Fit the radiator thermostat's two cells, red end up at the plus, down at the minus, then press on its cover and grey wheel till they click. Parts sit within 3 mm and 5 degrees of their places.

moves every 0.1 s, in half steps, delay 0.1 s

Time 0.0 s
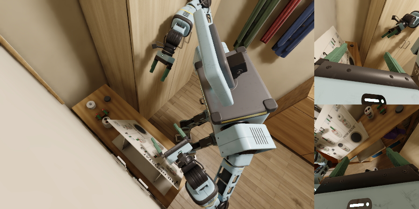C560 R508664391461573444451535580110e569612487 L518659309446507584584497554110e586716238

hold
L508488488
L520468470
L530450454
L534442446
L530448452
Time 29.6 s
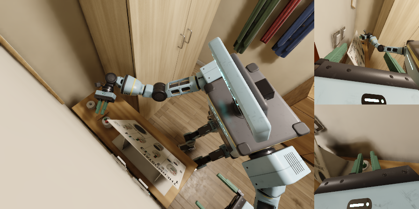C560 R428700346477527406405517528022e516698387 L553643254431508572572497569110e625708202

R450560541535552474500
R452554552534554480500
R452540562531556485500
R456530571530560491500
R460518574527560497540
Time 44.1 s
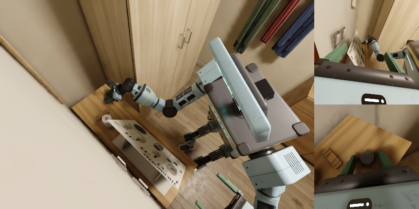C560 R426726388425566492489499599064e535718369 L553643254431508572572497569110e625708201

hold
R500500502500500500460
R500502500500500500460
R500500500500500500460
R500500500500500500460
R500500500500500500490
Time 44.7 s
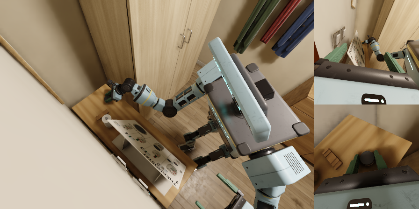C560 R426726388425566492489499599043e535718369 L553643254431508572572497569110e625708201

R500500500500500500490
R500500500500500500490
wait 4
R500480498
R502458490500496500500
R507446471500488500500
R514446448500478500500
R519442422500468500500
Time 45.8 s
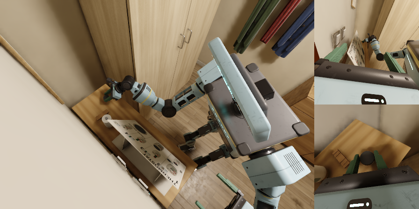C560 R427717384426566487482499598043e533716368 L553643254431508572572497569110e625708201

R522440404500462500500e489480484
R523438397500458500500e484476485
R525440397498456498500
R525444399498456498500
R522452402500458500500
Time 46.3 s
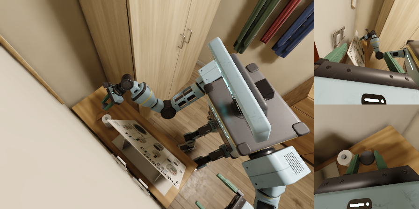C560 R433700357436566461447500585043e530710363 L553644254431508572572497569110e625708202

R520470416500464500500
R516490436498472500500
R509512465498484500500
R502526488
R500520498
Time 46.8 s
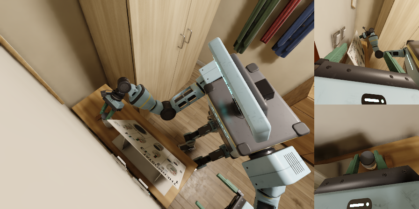C560 R438697340448566445428500569043e528705358 L553644254431508572572497569110e625708202

R500508500
hold
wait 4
R500502500
R500504500
R500506500
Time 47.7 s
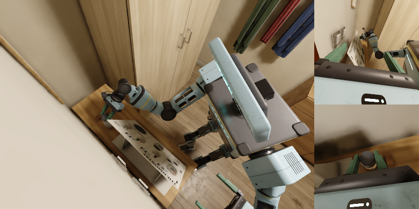C560 R438699340448566446428500569043e529706358 L553643254431508572572497569110e625708202

R500506500
R500508500
R500508500
R500508500
R500506500
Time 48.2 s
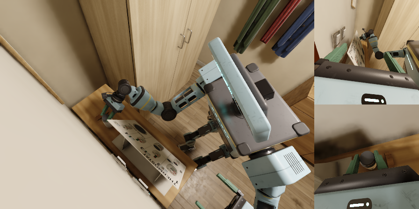C560 R438701340448566445428500569043e529707358 L553644254431508572572497569110e625708202

R500504500
R500502500502500500500
hold
R500502500
hold
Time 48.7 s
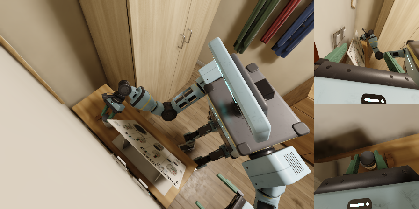C560 R438702340448566446428500569043e530707358 L553644254431508572572497569110e625708202

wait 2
R500508500
R500514500
R500520500500500498500
R498524500
R498530500
R498534500
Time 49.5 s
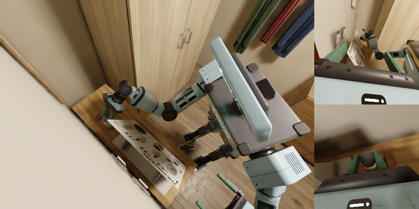C560 R438702340447565445428499569043e530708358 L554643254431508572572497569110e625708202

R500534500
hold
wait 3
R498520500
R498512500
R500506500
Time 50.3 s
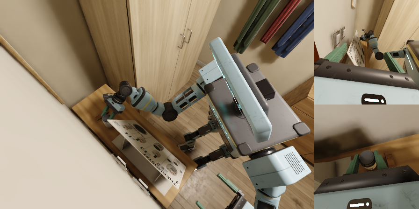C560 R438703340447564445428499569043e531708358 L554644254431508572572497569110e625708202

R500502500
R500500498
R500500500500500498527
R500500500
hold
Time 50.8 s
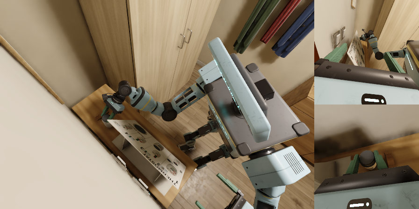C560 R438703340448566446428500569045e530708358 L553643254431508572572497569110e625708201

hold
hold
hold
R509482508
R517462517
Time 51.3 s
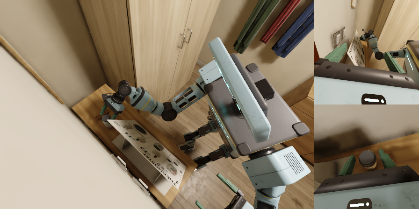C560 R438703340448566446428500569070e530708358 L553643254431508572572497569110e625708201

R520446522e486486510
R519440520
R514448513
R507464507
R503482505
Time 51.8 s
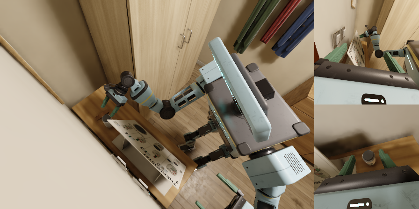C560 R442688345448566446428500569070e527703359 L553643254431508572572497569110e625708202

R502492502
hold
hold
hold
hold
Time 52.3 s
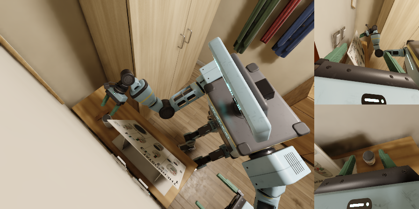C560 R443686345448566446428500569070e526702359 L553643254431508572572497569110e625708202

hold
hold
hold
hold
hold
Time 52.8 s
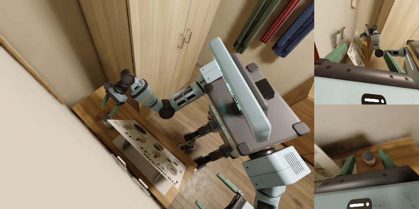C560 R442687345448566446428500569070e526702359 L553643254431508572572497569110e625708202

done
